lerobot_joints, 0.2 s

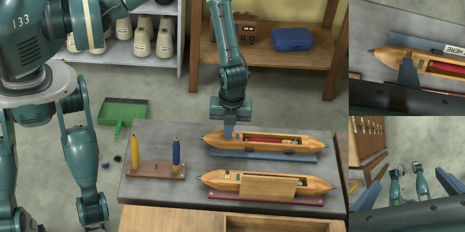R joints 113 27 -89 99 -67 98 -106, 409 -74 323, 0 0 -100, 0 -100 0, 110. L joints 12 114 -57 107 105 -44 159, 246 555 56, 0 1 -100, 30 95 1, 0. Torso joints 391. Base. Camera 1151 209 1083, -69 15 -71, 20 98 0
{"right_j1.pos": 113.5, "right_j2.pos": 27.0, "right_j3.pos": -88.6, "right_j4.pos": 99.2, "right_j5.pos": -67.2, "right_j6.pos": 98.2, "right_j7.pos": -105.9, "right_grip.pos": 100, "left_j1.pos": 12.4, "left_j2.pos": 113.8, "left_j3.pos": -57.1, "left_j4.pos": 107.2, "left_j5.pos": 104.9, "left_j6.pos": -43.8, "left_j7.pos": 158.8, "left_grip.pos": 0, "t1.pos": 390.7, "forward.pos": 0.0, "left.pos": 0.0, "turn_left.pos": 0.0}

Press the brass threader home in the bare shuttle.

{"right_j1.pos": 113.5, "right_j2.pos": 26.4, "right_j3.pos": -88.7, "right_j4.pos": 98.6, "right_j5.pos": -67.2, "right_j6.pos": 98.4, "right_j7.pos": -105.9, "right_grip.pos": 100, "left_j1.pos": 11.8, "left_j2.pos": 112.2, "left_j3.pos": -57.4, "left_j4.pos": 106.3, "left_j5.pos": 104.1, "left_j6.pos": -43.2, "left_j7.pos": 158.9, "left_grip.pos": 0, "t1.pos": 389.6, "forward.pos": 0.1, "left.pos": 0.0, "turn_left.pos": 0.0}
